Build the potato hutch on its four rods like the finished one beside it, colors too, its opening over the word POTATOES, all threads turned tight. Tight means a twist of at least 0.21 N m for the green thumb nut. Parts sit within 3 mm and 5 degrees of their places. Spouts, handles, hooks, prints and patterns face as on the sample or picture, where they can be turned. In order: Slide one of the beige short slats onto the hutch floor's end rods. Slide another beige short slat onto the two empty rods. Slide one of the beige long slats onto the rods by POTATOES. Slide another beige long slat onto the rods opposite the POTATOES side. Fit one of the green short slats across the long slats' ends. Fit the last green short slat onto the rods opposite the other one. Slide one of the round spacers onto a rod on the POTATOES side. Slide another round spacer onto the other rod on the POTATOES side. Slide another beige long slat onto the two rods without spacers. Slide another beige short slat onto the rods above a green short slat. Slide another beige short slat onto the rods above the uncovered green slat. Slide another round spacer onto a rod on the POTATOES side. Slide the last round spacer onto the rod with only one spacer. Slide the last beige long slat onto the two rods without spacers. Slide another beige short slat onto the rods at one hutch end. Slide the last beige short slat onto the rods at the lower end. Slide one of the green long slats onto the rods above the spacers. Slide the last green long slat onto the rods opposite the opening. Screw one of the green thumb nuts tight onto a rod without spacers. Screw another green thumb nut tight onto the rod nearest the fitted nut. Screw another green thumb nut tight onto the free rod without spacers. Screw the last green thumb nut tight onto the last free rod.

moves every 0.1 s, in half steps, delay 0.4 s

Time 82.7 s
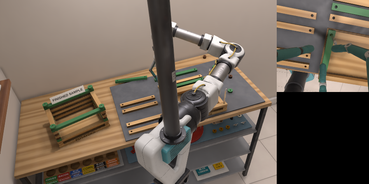C542 R509736537500600497599499487042t500472699i523514699m477514699e590688514

R420562595504566499500
R420562595504566499500
R420562595504566499500
R420564595504566499500
R420564595505566498500
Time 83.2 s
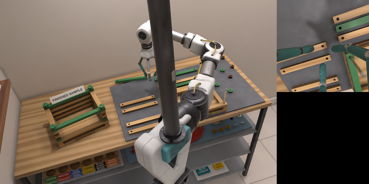C542 R491745558501600497580497441042t500472699i523514699m477514699e570691525

R420564595505566498500
R420562595505566498500
R427556585504560499500
R439546570504550499500
R459530545504536499500
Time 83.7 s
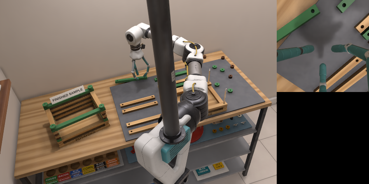C542 R474759579502600497544497410042t500472699i523514699m477514699e547694530

R479514522
hold
hold
hold
hold
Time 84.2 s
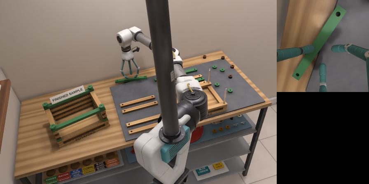C542 R460771596503600498504498400042t500472699i523514699m477514699e517696529

hold
hold
R501510498
R501524498
R501534498
R499534496
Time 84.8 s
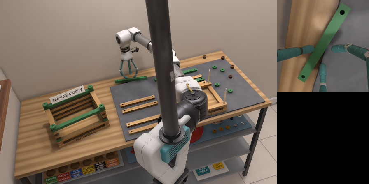C542 R459771598502600499501499400042t500472699i523514699m477514699e515696529

R500530494
R501524490
R501514492
hold
hold
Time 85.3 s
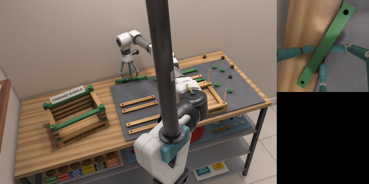C542 R459777598502600499501499400042t500472699i523514699m477514699e513698528

Rt500502500i498499500m501500501
Rt500505500i496498500m503498501
hold
Rt500504500i497498500m503498500
Rt500499500i497498500m504498500
Rt500499500i497498500
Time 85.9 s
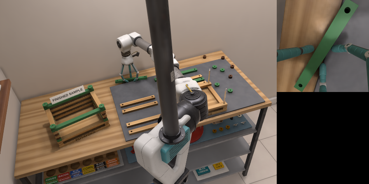C542 R458780598502600499501499400041t500473699i523513699m477513699e513700528

Ri501500500
Rm504497500
hold
hold
Rm505497500
